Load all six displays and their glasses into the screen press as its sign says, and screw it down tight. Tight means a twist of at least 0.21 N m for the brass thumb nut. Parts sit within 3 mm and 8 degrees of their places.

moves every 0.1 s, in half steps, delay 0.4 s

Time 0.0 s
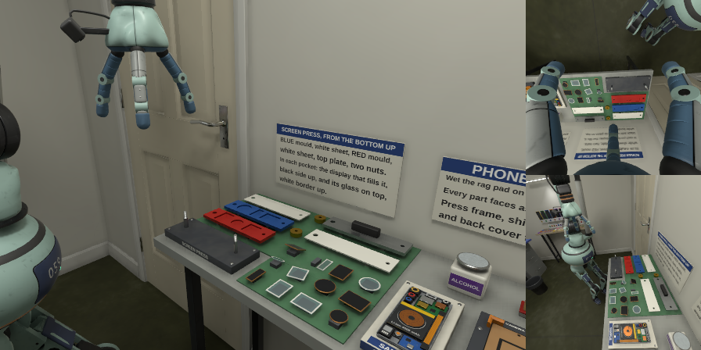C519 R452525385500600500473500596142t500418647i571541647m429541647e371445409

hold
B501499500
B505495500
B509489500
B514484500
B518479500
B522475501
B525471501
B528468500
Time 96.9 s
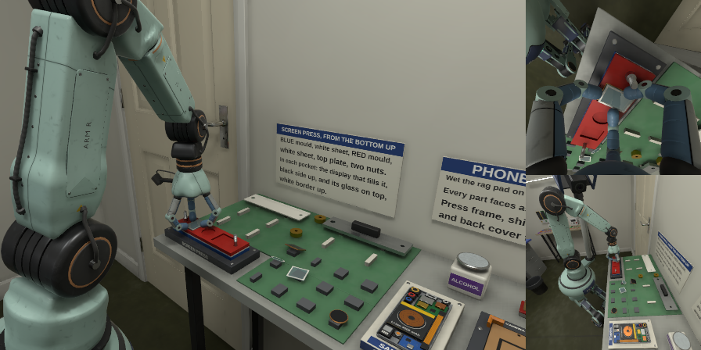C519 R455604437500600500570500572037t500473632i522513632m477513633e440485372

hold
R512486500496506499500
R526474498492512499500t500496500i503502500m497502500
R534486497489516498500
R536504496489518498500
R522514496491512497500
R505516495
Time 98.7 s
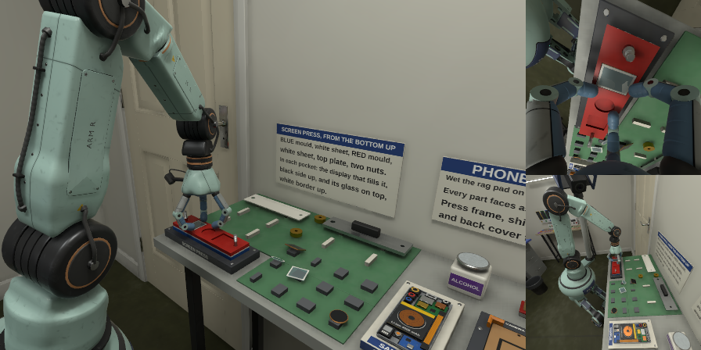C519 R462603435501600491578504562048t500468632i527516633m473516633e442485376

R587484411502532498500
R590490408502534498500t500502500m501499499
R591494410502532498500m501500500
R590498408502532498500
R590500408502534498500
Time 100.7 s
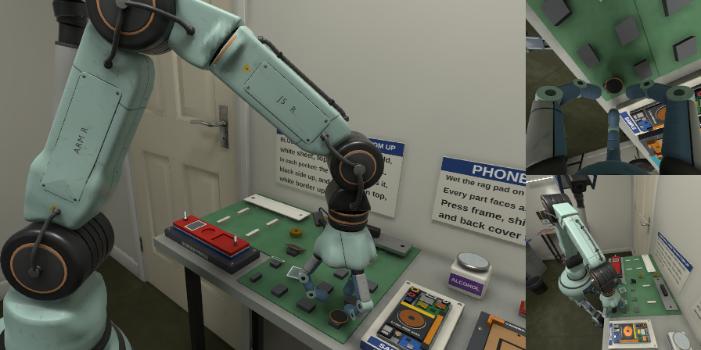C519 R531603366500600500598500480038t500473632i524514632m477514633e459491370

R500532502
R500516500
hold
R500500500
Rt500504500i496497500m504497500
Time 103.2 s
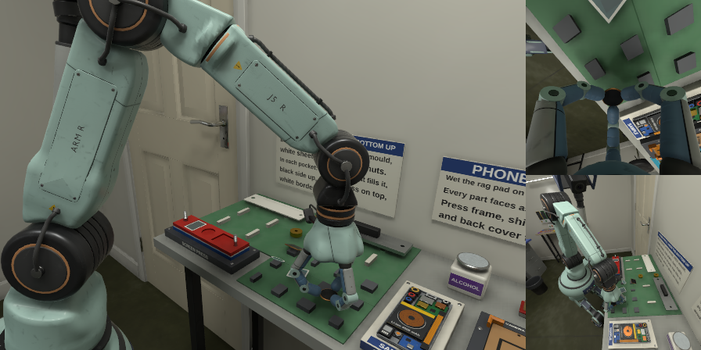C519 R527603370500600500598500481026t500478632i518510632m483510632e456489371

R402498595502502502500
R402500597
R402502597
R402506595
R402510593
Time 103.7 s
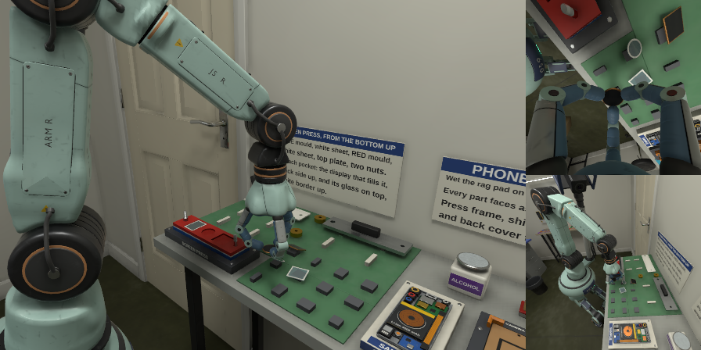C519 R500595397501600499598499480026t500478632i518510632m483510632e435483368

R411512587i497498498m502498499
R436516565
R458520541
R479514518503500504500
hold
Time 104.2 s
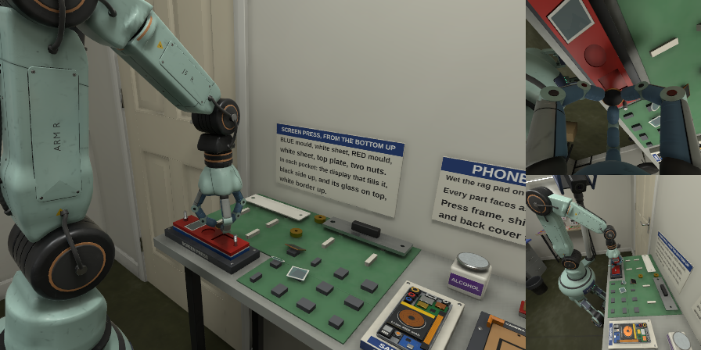C519 R476596419501600499598498480026t500478632i518510632m483510632e433483362

hold
hold
R502512500
R504522499
R504524499
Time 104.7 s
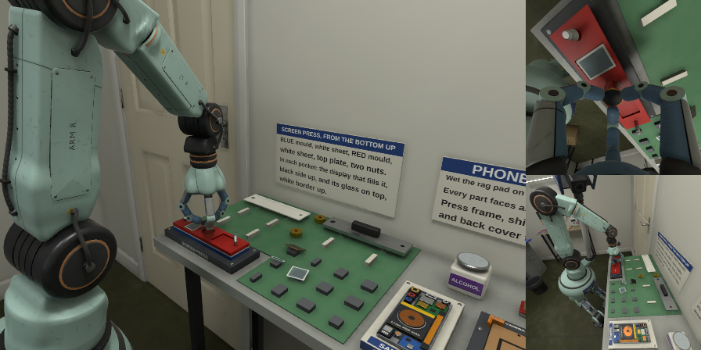C519 R465599429500600500598500480026t500478632i518510632m483509632e437484366

R502518500i498498499
R500510500t500501500i499499500m501500500
Rt500499500i501501500m499501500
Rt500497500i502502500m498501500
hold
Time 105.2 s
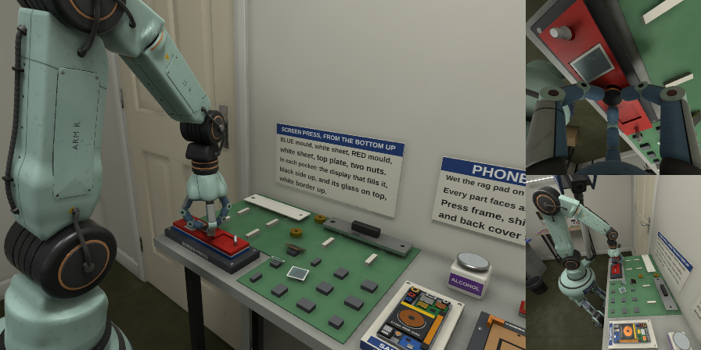C519 R466603429500600500598500480026t500478632i518510632m483509632e438484368

Rt500499500i502501500m497502500
hold
Ri501501500
hold
hold
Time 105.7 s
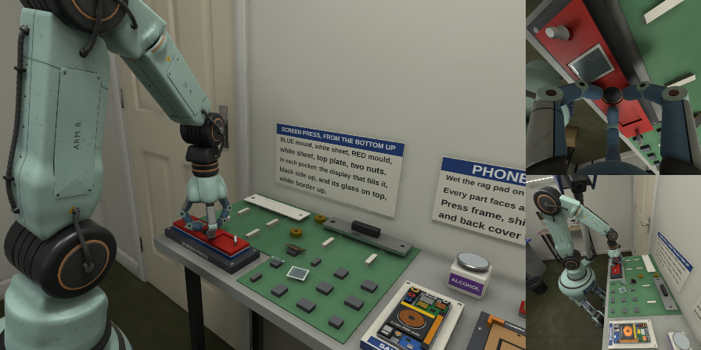C519 R466604429500600500598500480030t500475632i520511632m481510632e439484369

R506484499498496500500
R517470495496490503500
R542468487491474510500
R569474477486460516500t500496500i504502500m496503500
R594482470482446523500
R608490464480438530500t500497501
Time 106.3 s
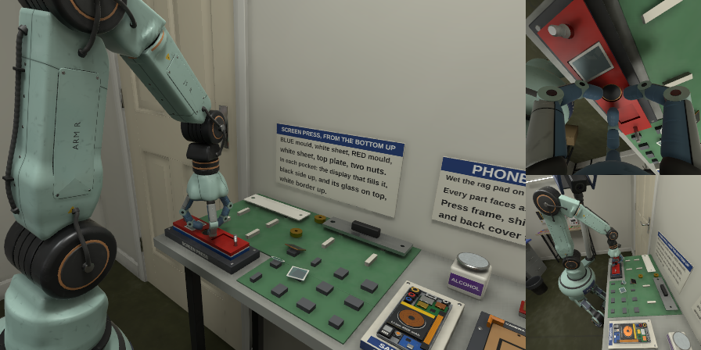C519 R467602429499600499598500482033t500475632i521512632m479512632e438484368

R612500464483436533500
R610510464487438534500
R596522466489446532500
R578530471492456528500
R550534484495472517500
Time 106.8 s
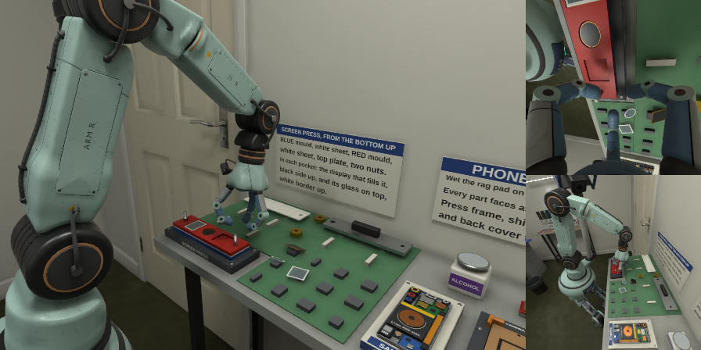C519 R489596421483597482594522526041t500472632i524514632m475514632e447487378

R525532492497486509500
R508520497
R502508500
hold
hold
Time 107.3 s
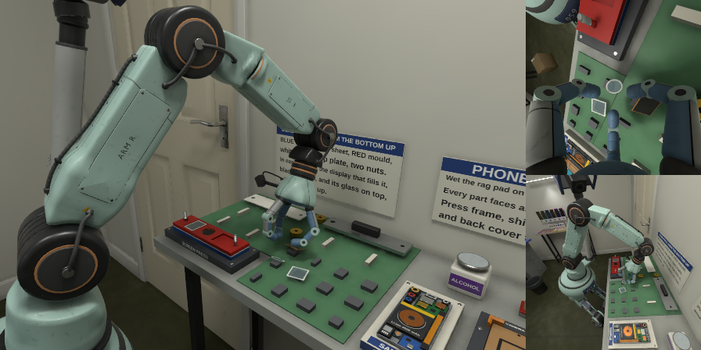C519 R509602414469589467569545556041t500472633i525514632m475514632e468499390

R493516493498500500500
R486534488
R486536486498500500500
R490526489
R495516493
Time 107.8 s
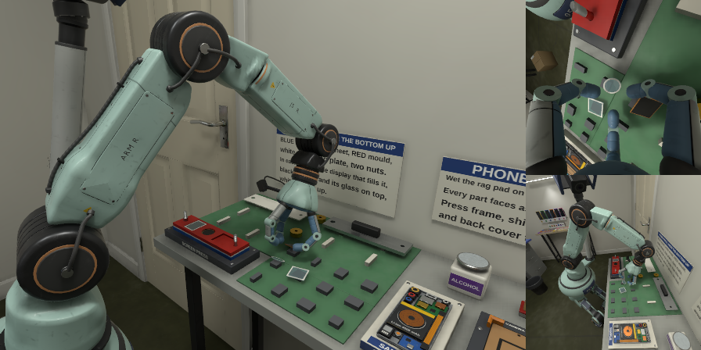C519 R509604413469589466569545557041t500472633i525514632m475514632e470501391

R497506496
Ri501502503
Rt500507499i498500502m504498500
Rt500507499
Rt500505500i497499502m504498500
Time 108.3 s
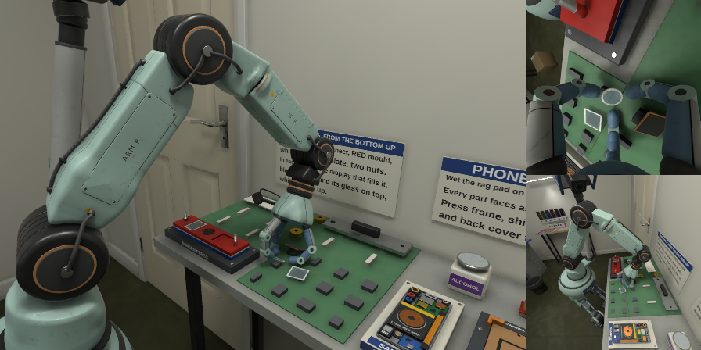C519 R507611411469589465569546556041t500472633i524513630m475514632e471502392

Rt500502501i497499502m504498501
Rt500502500m504498500
Rt500502500i496499501m504497500
Rt500503500m504497500
Rt500503500i496499501m504497500
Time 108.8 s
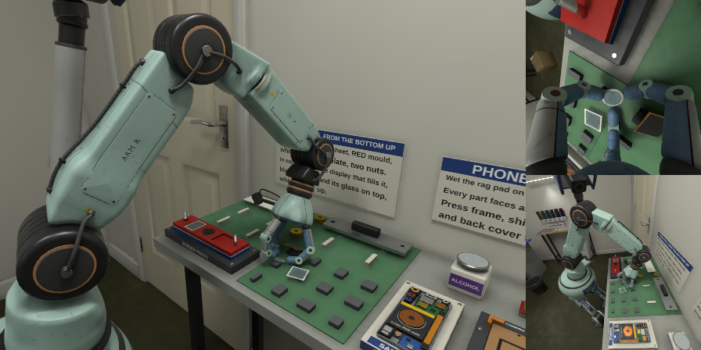C519 R507611411469589466569546556032t500478632i522512631m479512632e471502392

Rt500499499i499501500m501499499
Rt500502498i496499498m504498497
hold
Ri496499499m503499498
hold
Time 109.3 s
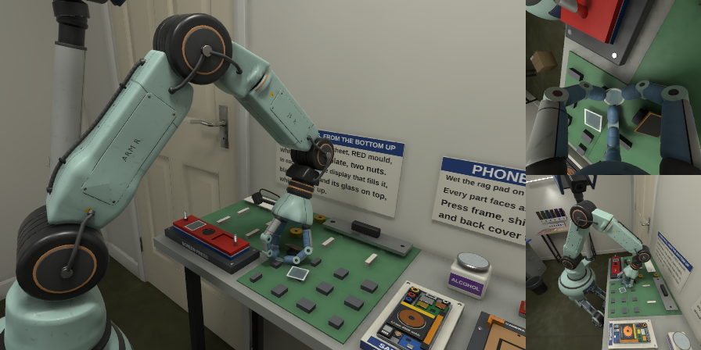C519 R507611411469589465569546556025t500480633i520510632m483509633e471502392

hold
R498486500
R494466501500500500500
R475442510505500495500
R451430520510500488500
R424440533517500483500
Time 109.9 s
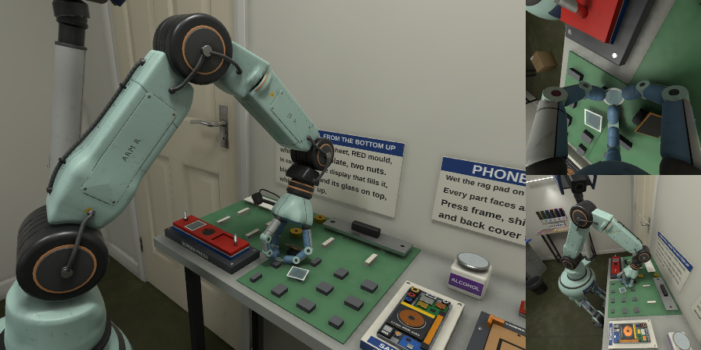C519 R507611411469589465569546556025t500480632i520510632m484509632e471502392

R407462541523500480500
R396482545527500477500
R394496546529500477500
R400504543527500479500
R411510539524500484500t500502499i496497498
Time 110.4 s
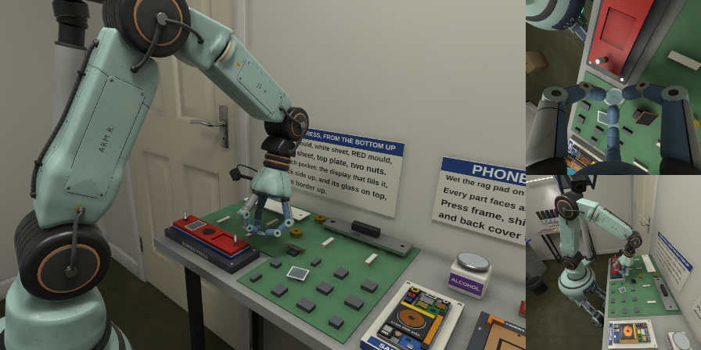C519 R494596416479594475573533561025t500480632i520510632m483510632e456491384

R438516528516500489500
R464518518511500494500
R485512508
R496504503502500500500
hold
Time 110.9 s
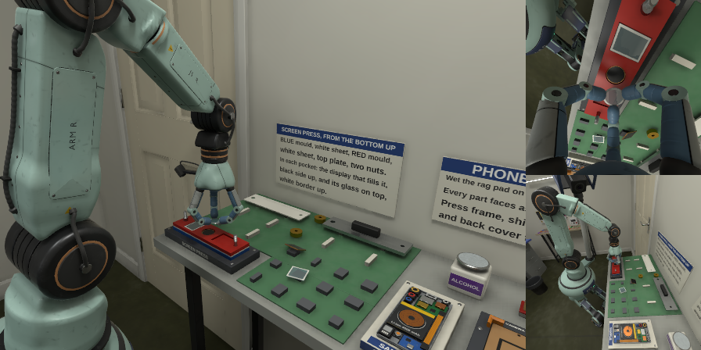C519 R469597428498600497576504565025t500480632i520510632m484509632e438484368

hold
R502512498
R501524496
R502524498
R500518500t500501499i497498498m502499499
R500510500i499499500m501500500
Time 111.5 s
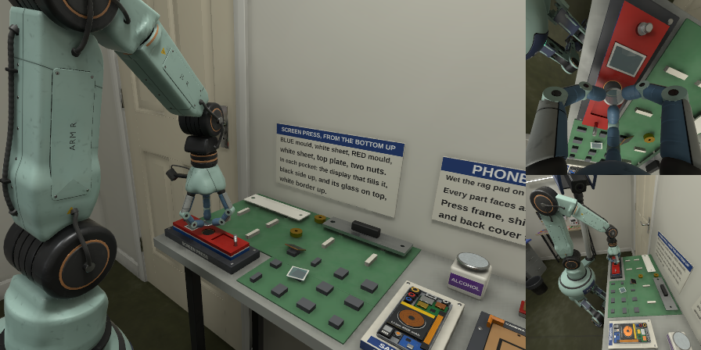C519 R466599429500600500576500565025t500480633i520510632m484509632e437484366

Rt500499500i501501500m499501500
Rt500497500i503502500m497502500
Rt500496500
Ri501501500m496502500
hold
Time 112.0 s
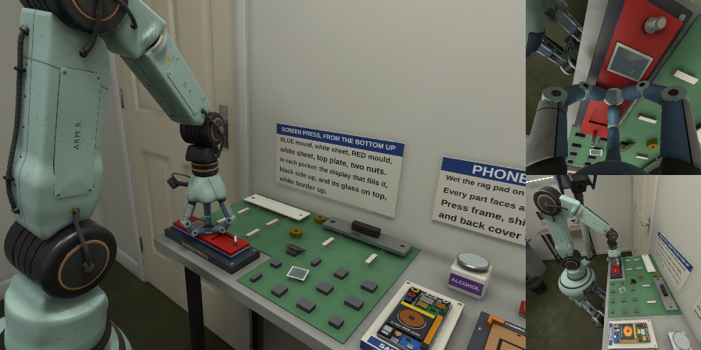C519 R466604429500600500576500565025t500480632i520510632m484509632e439484369

hold
hold
hold
R506480499500502500500
R518460497500506500500
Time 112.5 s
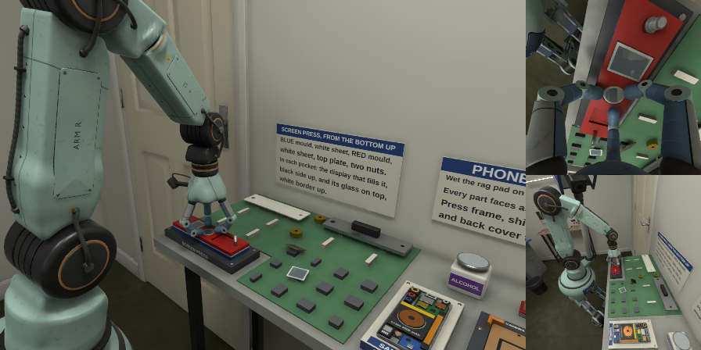C519 R466604429500600500576500565033t500476632i522512632m479512632e439484369

R552448494500516498500
R587450490499524496500t500494500i504503500m495503500
R614464490501532494500t500489505i515509512m485509512
R628478487501536492500t500478513i521513513m479512513
R629490485501536492500t500468513i531518511m469518511
R629498485501538492500t500466508i533519504m467519504
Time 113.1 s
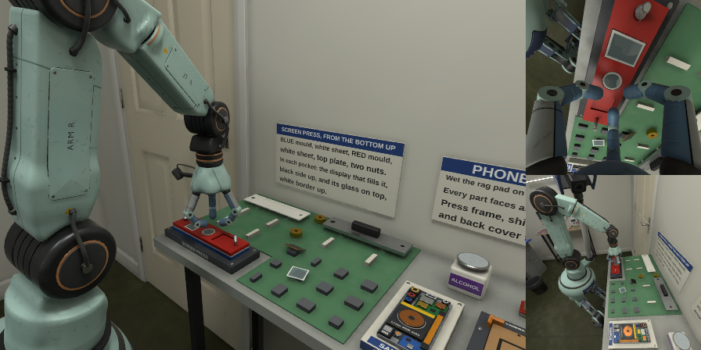C519 R471597428500600500580500561033t500476632i522512632m479512632e437484366

R630504487501538492500t500465502i528516501m472516501
R632508487503538491500
R623514486503534491500
R612522488503532491500t500496499
R578530491503522493500
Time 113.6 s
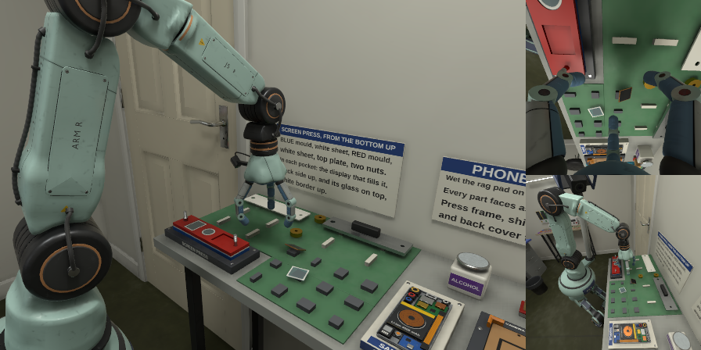C519 R504591425505600500595495532107t500441647i554531647m446531647e444486374

R544532495501512494500t500500501
R518520499t500501500
R504508501500502498500t500501500
R500502500
hold
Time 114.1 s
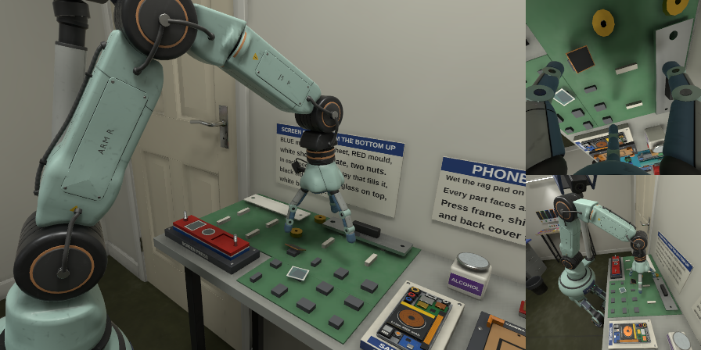C519 R535595422510599500599490503142t500417646i571541646m429541646e461493382

R500502500
R500514500
R498526500
R498526500
R500520500
R500516500
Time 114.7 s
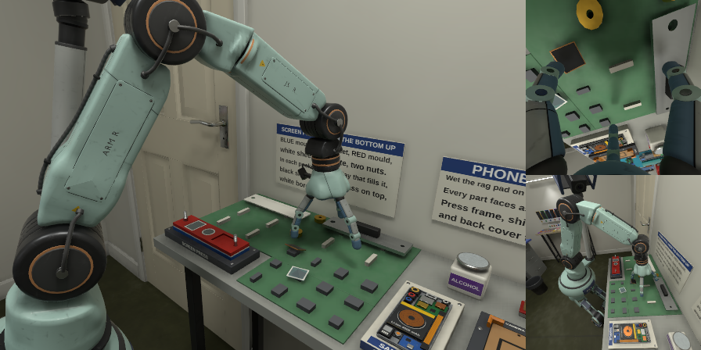C519 R537598421512599500599488500142t500418646i571541646m429541646e463494383

R500514500
R500508500
R500504500
Rt500500501
hold
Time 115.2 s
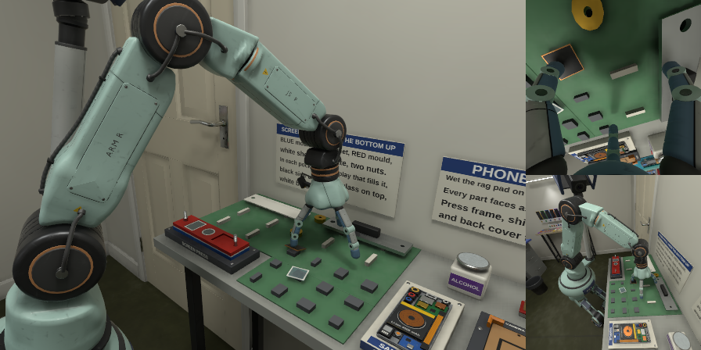C519 R537604421512599500599488500142t500418646i571541646m429541646e465496384

hold
R497504492t500501500
R492502485
R491500481
R493494485
R496482490
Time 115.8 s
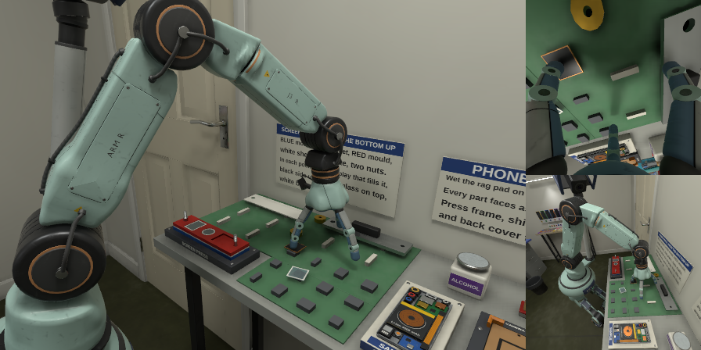C519 R537604421511599500599489500142t500417647i571541646m429541646e466496385

R495470497500502500500
R484472501502516502500
R470482505503534506500t500506500i494497500m505497500
R457498507503548508500t500512500i489494500m511494500
R449510510506556509500t500512500i490494500m510494500
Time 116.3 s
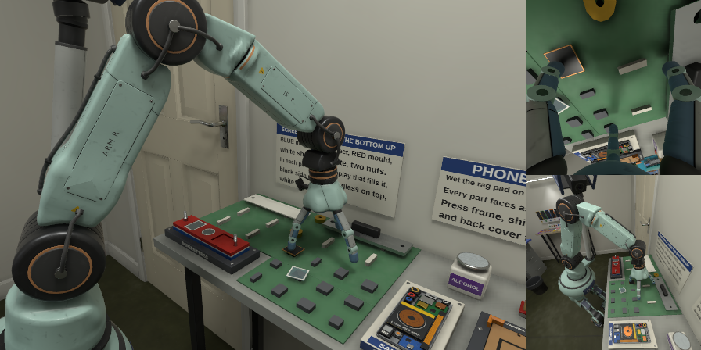C519 R535603418512599500599488500142t500418647i571541646m429541646e463494382

R447514511506558509500t500509500i490494500m510494500
R449514508504558512500t500506500i490494500m510494500
R459512507502546510500t500505500i490494500m510494500
R470508505501534506500t500505500i490494500m510494500
R484504503501518504500t500507500i490494500m510494500
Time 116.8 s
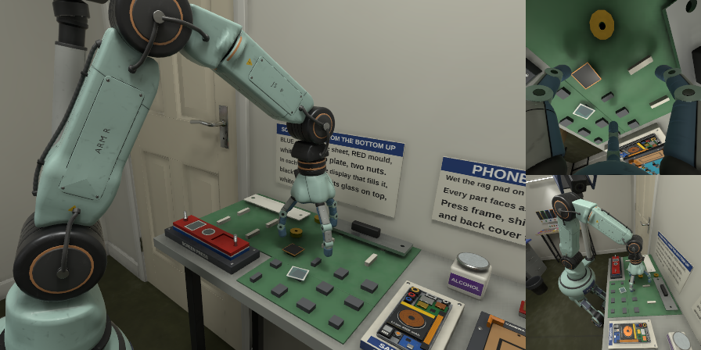C519 R526600419507600500594493467126t500429647i561535647m439535647e458492381

Rt500508500i490494500m510494500
Rt500509500i490494498m510494498
Rt500509499i490494493m510494493
Rt500509500i490494490m510494490
Rt500508500i491495488m509495488
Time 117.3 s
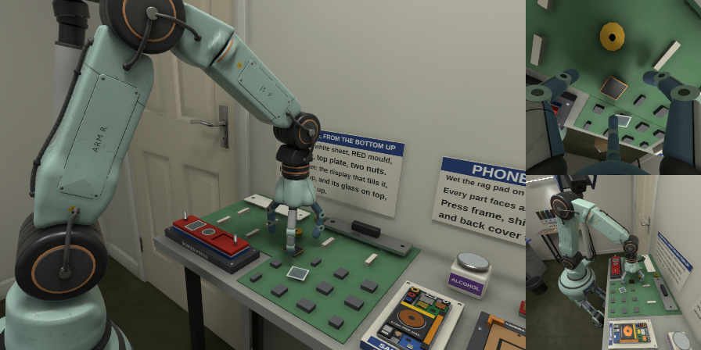C519 R516602421500600500576500434097t500439647i547527647m453527647e456491381

Rt500512493i496498494m504498494
Rt500512490i497499496m503499496
Rt500511488
Rt500508496i496498498m504498498
Rt500507501i491495495m509495495
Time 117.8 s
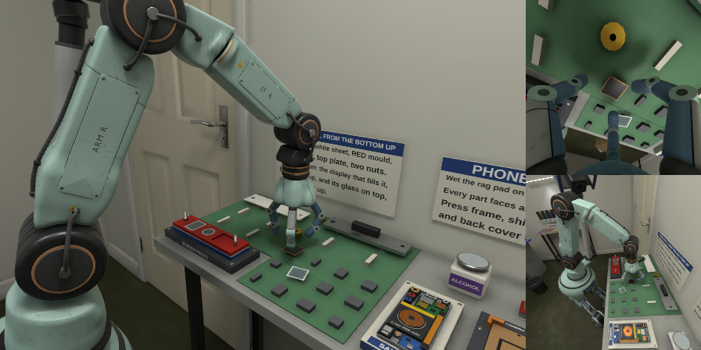C519 R516602421500600500576500435062t500453647i530517637m470517637e456491381

Rt500499502i501500500m499500500
Rt500499496m497501501
Ri505503502
hold
hold
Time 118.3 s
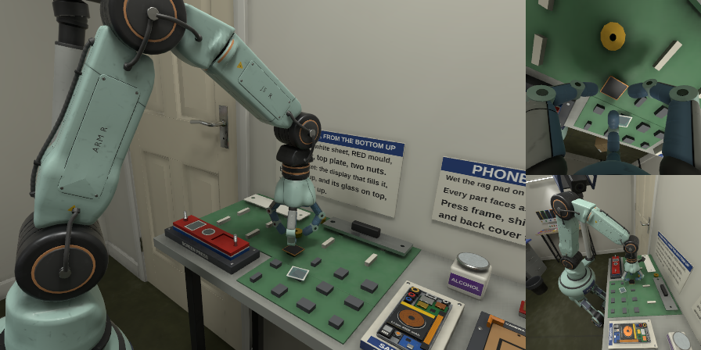C519 R516602421500600500576500435043t500469637i525514632m475514632e456491381

R498520498500504500500
R497538496500508500500
R497540496
R500532498500504500500
R500520500
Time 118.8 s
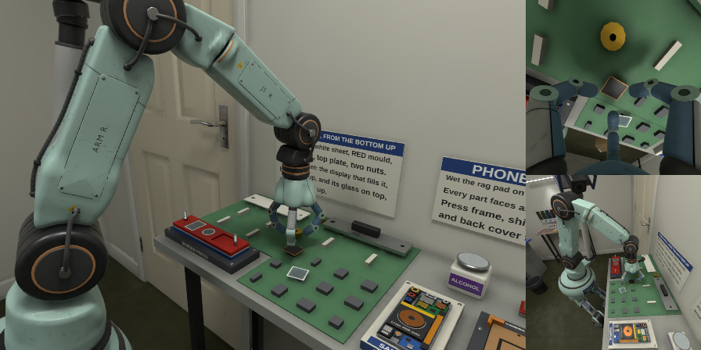C519 R516603421500600500575500434048t500468633i528516632m473515633e456491381

R500506500
hold
Rt500504500i496497500m504498500
hold
Ri496498500m504498500
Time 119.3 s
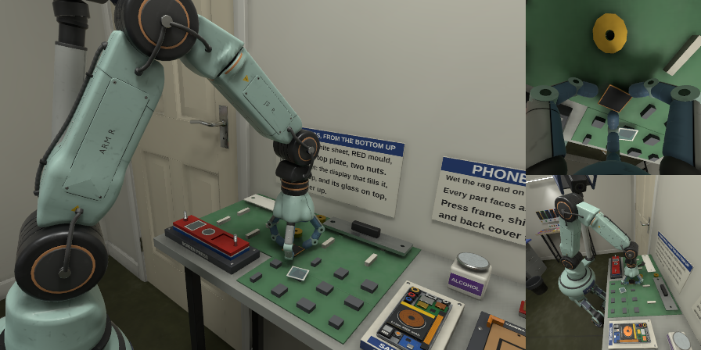C519 R516611420500600500572500431048t500468633i528516632m473515633e460493383

Rt500506500i500501500m501500500
Rt500506500i500501500
hold
Rt500503500
Rt500502500
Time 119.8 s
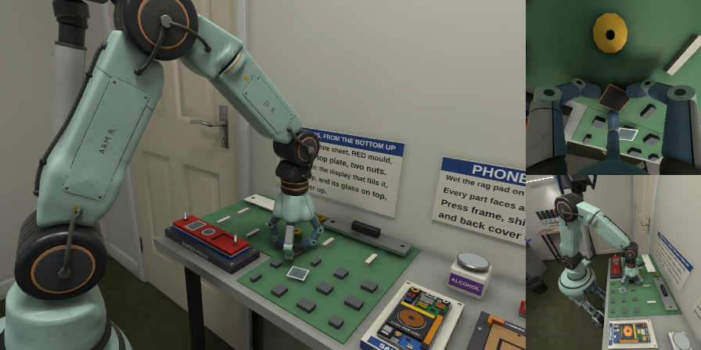C519 R516611420500600500573500431041t500472633i525514633m475514633e460493383

Rt500502500
Rt500499499i497498499m503498499
Rt500499499i496497498m505497498
hold
Rt500501499
Ri496499499
hold
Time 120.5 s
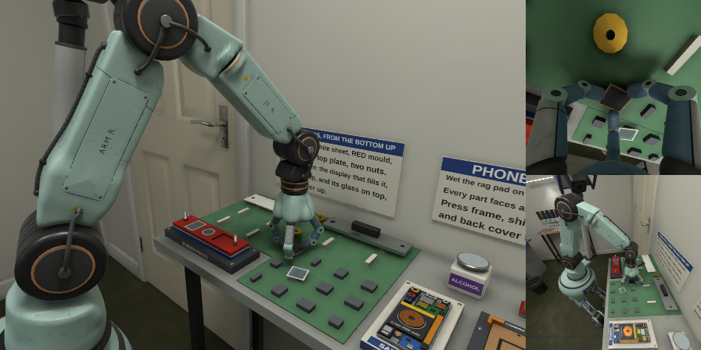C519 R516611420500600500573500431037t500478632i525514633m476514633e460493383

hold
R498478500
R490452500
R464428500
R432418503500498500500
R399438504
R377472504500498500500
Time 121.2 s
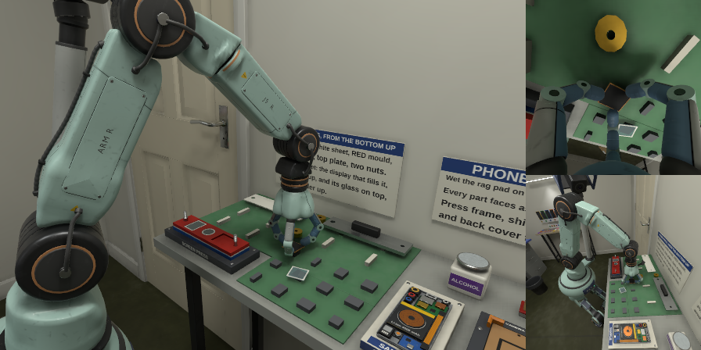C519 R515607420500600500573500431035t500478632i525513632m477512632e459492382

R371498503498498502500
R381514503498498502500i496499498
R414526504500498502500
R450532502
R480522501
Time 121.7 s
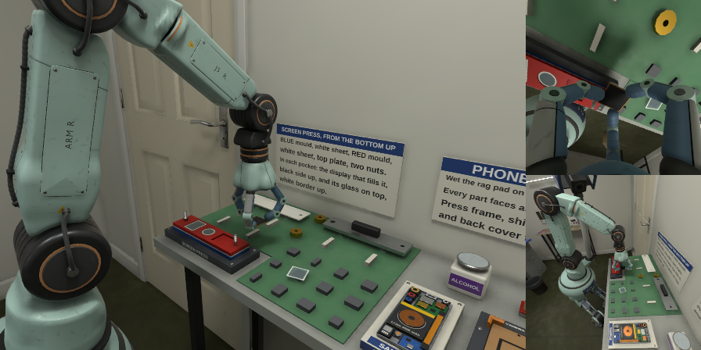C519 R494593421501600500574499432035t500478632i525513632m477512632e440484370

R494508501
hold
hold
R500512500
R500524498
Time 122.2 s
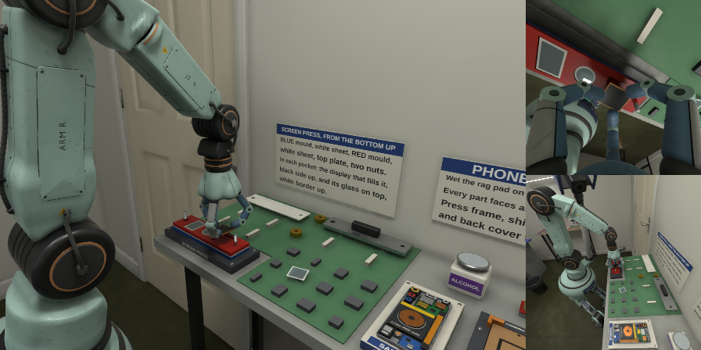C519 R475599421501600500574499433035t500478632i525513632m477512632e435483364

R500524500
R500518500i497499499m503499499
R500510500i499500500m501500500
Rt500499500i501501500m499501500
Rt500496500i503502500m497502500
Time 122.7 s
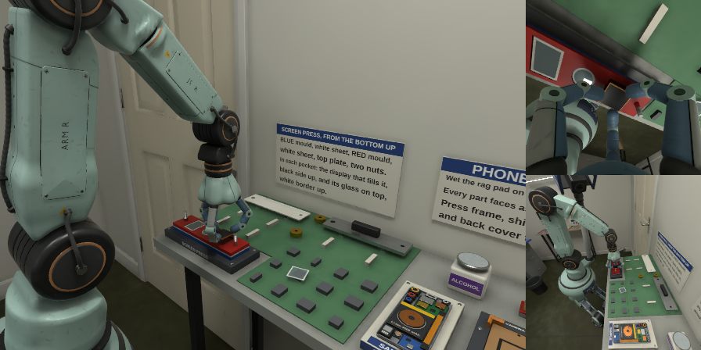C519 R475602421500600500574500433035t500478632i525513632m477512632e436483366

Rt500495500i504502501m496502500
Rt500494500i502501500m497502500
Rt500495501i500501500m499501500
Rm500501500
Rt500498501
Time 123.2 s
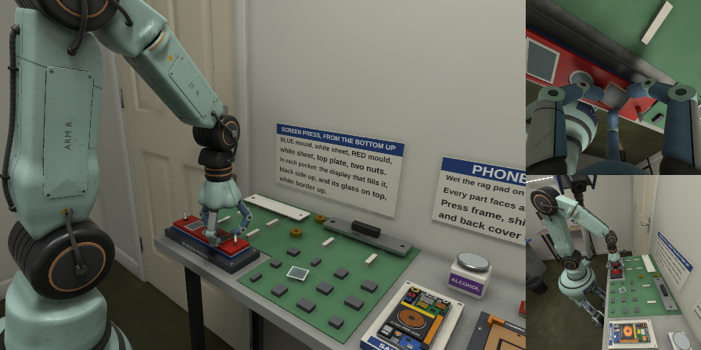C519 R475604421500600500574500433039t500476631i526514632m475513632e437484367

hold
hold
R504484497500498500500
R513468492500496500500
R539460477500492500500
R567462461500488500500t500499500i500501500m499501500
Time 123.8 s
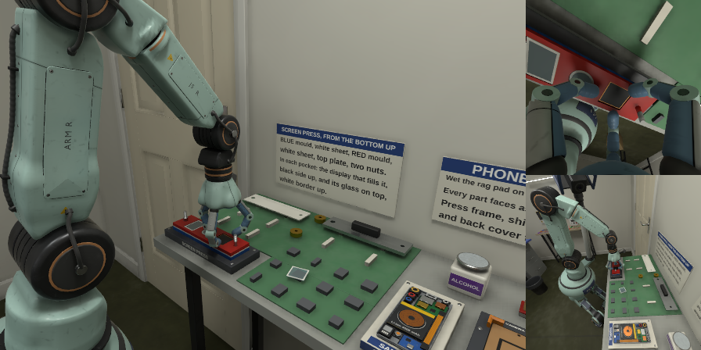C519 R475604421500600500574500433046t500470632i527515632m473515632e437484367

R585474450500484500500
R596488444498480500500t500499500
R602498443498480498500
R600508443498480498500
R591520447498482498500
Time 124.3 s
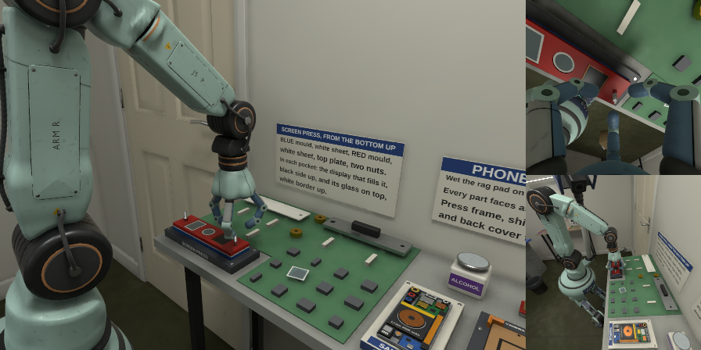C519 R485595415500600501579501439046t500469633i527516632m473515632e434483365

R578530455500484498500
R550536472500490498500
R522534486
R505520495498498498500
hold
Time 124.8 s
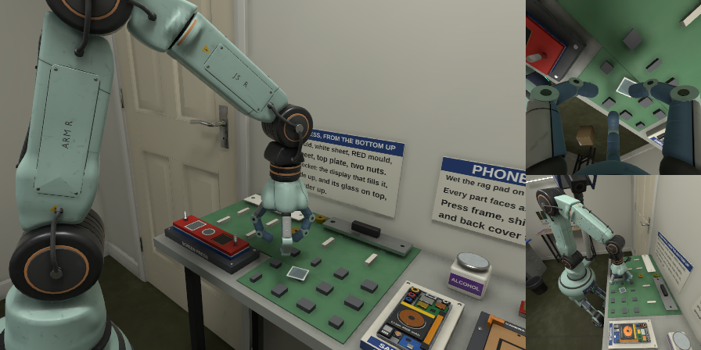C519 R511597400499600500589501454047t500469633i527516632m472516633e443485372

R500502500
hold
hold
hold
R500520502
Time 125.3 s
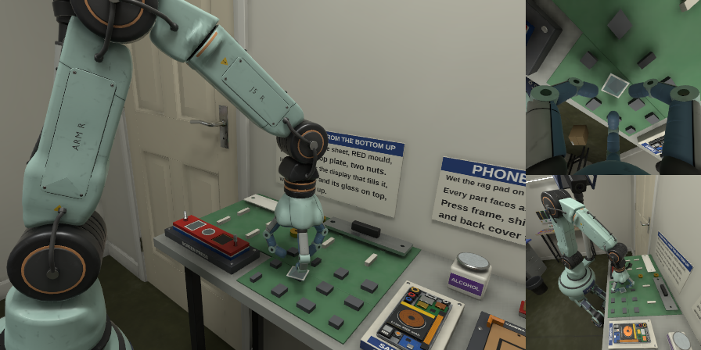C519 R516603397500600500590500457047t500469633i527516632m472516633e450487374

R500538502500498500500
R500540502
R500532500
R500518500
R500506500
hold
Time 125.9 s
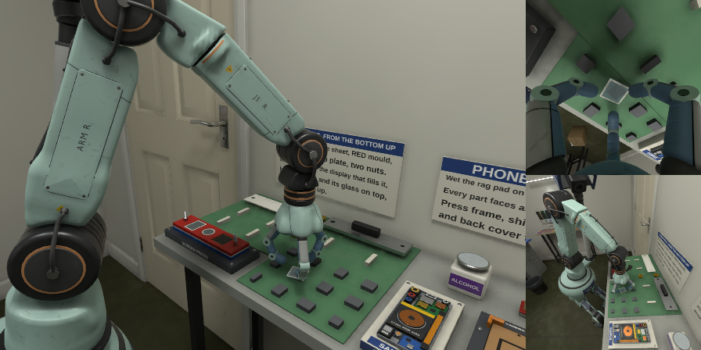C519 R516607397500600500591500458047t500469633i527516632m472516633e453488375

Rt500504500i496497500m504498500
hold
Ri496497500m504498500
Rt500506500i499500500m500499500
Ri500501500m499500500
hold
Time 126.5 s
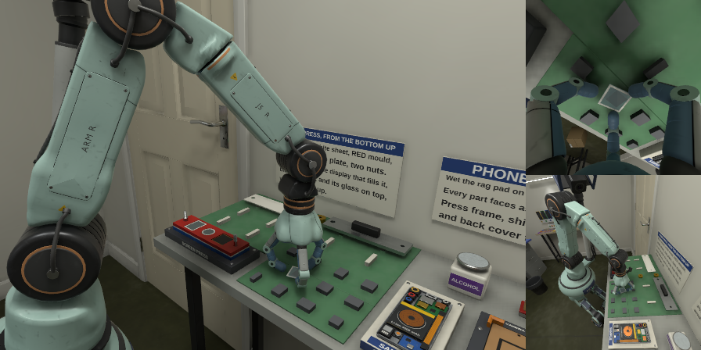C519 R516611398500600500591500458046t500469633i526516632m473516632e455490376

Rt500503500m500501500
hold
Rt500499500
Rt500499499i497498498m503498498
Rt500500499i496497498m504497498
